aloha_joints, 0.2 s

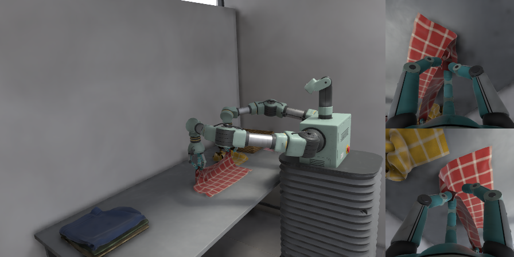R joints 105 0 -109 52 -99 102 69, 606 7 910, 0 0 -100, -62 78 0, 18, tips 0 -4 144, 31 18 146, -7 10 145. L joints 104 41 -104 68 -114 109 45, 599 342 910, 0 0 -100, 58 81 0, 12, tips 0 5 144, 23 -13 146, -6 -8 144. Torso joints 254. Base. Camera -368 1459 1492, 64 -73 -24, -76 -64 -8
[1.820, 0.712, -1.816, 1.181, -1.982, 1.897, 0.783, 0.09, 0.000, 0.005, 0.144, 0.023, -0.013, 0.146, -0.006, -0.008, 0.144, 1.828, -0.007, -1.897, 0.907, -1.727, 1.780, 1.198, 0.13, 0.000, -0.004, 0.144, 0.031, 0.018, 0.146, -0.007, 0.010, 0.145, 0.254, 0.000, 0.000, 0.000]

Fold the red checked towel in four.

[1.815, 0.733, -1.813, 1.204, -1.986, 1.893, 0.814, 0.00, 0.000, -0.002, 0.140, 0.024, -0.013, 0.146, 0.002, 0.001, 0.138, 1.833, 0.019, -1.880, 0.987, -1.732, 1.758, 1.280, 0.02, 0.000, 0.003, 0.140, 0.031, 0.018, 0.146, 0.002, -0.001, 0.138, 0.254, 0.000, 0.000, 0.000]
